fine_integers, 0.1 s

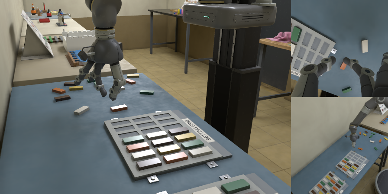R 601 146 97, 0 -1 -100, 34 -94 1, 21, tips 0 -23 176, 30 125 157, 0 21 178, -30 124 157. Base. Camera 900 965 419, -44 -82 -37, -88 47 0
60057,14615,9706,30852,5395,-15,2120,0,-2328,17556,3034,12461,15706,0,2122,17784,-3034,12448,15687,0,0,0

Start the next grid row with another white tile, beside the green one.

62863,10509,8892,30563,6590,96,2149,0,-2399,17634,3034,12447,15723,0,2196,17833,-3034,12456,15678,14,0,-5
